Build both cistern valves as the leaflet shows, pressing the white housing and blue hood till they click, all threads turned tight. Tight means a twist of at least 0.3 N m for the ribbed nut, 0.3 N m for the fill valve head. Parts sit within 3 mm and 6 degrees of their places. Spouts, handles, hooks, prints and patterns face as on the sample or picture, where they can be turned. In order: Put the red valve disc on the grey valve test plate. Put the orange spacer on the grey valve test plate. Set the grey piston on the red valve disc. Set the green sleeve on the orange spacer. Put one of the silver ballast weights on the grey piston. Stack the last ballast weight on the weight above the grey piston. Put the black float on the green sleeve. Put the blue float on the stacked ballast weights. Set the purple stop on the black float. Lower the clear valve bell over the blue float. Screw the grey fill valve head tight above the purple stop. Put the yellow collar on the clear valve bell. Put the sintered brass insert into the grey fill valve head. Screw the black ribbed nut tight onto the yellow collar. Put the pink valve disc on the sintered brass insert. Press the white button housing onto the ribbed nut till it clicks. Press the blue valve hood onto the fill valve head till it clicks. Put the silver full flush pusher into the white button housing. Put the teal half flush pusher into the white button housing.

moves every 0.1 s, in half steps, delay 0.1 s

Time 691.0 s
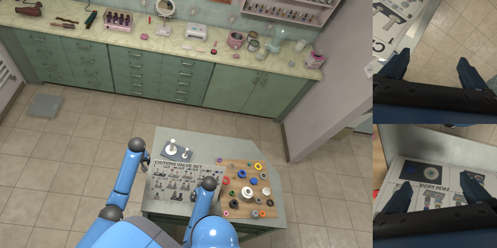C555 R568822348500600500405500469094e546785274 L478792378500600500405500469094e459758304

hold
L496500496501502499500
L490500491505504497500
L482500484511508494500
L472500478516512491500
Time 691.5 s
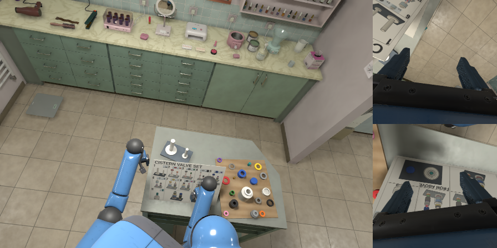C555 R568822348500600500405500469094e546785274 L476792376503600505404504472094e457761301

L460502470522516487500
L454502464525518487500
L447502458525522487500
L441502452523526489500
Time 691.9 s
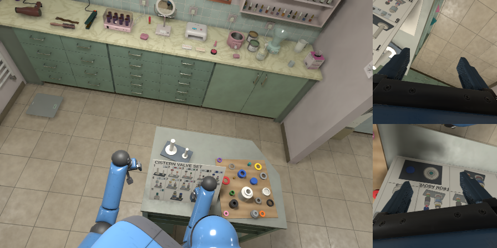C555 R567822348500600500405500469094e546785274 L464792367516596523402518491094e449773286

L436502451521526489500
L435502450521526489500
L435502450522526490500
L436504448524526492500
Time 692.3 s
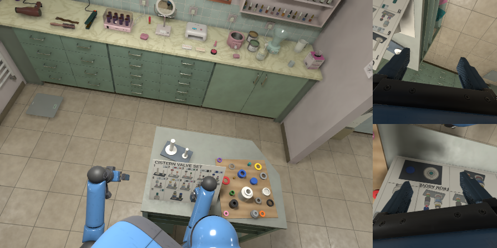C555 R567822348500600500405500469094e546785274 L450793356529589535404526515094e441781269

L436504451524526492500
L439502451521524492500
L448502459517520493500
L461502471514514496500
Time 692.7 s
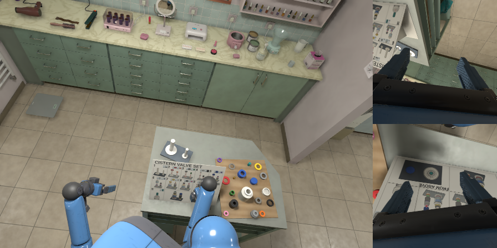C555 R567822348500600500405500469094e546785274 L437793346541581542410527535094e438784257

L476502482510508498500
L488500489504504498500
L496500496
hold
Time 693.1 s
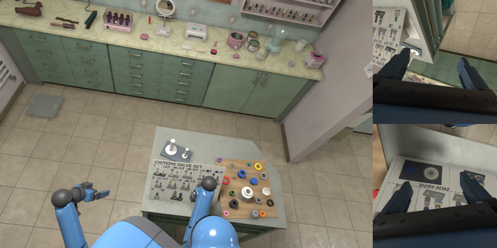C555 R568822348500600500405500469094e546785274 L435793344543579543412527538094e438784254

hold
B500501500
B502505500
B505514500
B508524500
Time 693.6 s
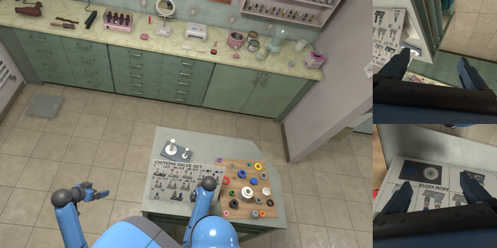C555 R566822348500600500405500469094e543785274 L433793344542580543411526538094e435784254

B511533500
B514540500
B517547500
B519553500
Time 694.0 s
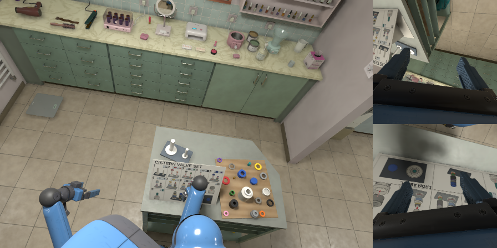C555 R550822348500600500405500469094e525785275 L417793344543580543411527538094e417784254

B520557500
B521560500
B522562500
B522563499
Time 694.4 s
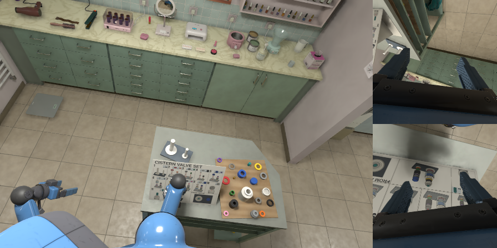C555 R522822349500600500405500469094e497785275 L390793345543580543411527538094e389784255

B521562500
B520560500
B520557500
B518552500
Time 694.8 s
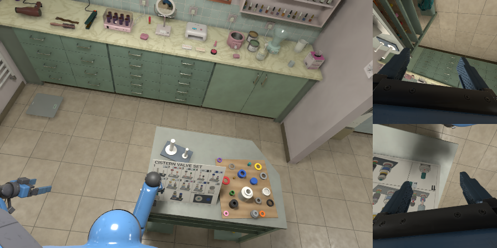C555 R490822349500600500405500469094e468785276 L357793346543579543412527538094e360784256

B516546500
B514539500
B511531500
B508522500
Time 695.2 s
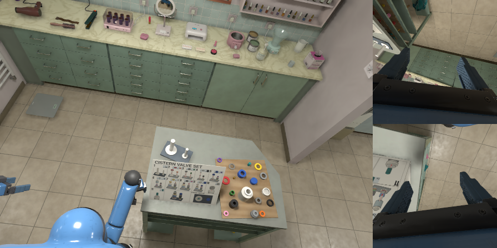C555 R472822350500600500405500469094e449785276 L339793346543579543412527538094e341784256

B504514500
hold
B501500499
B503499499
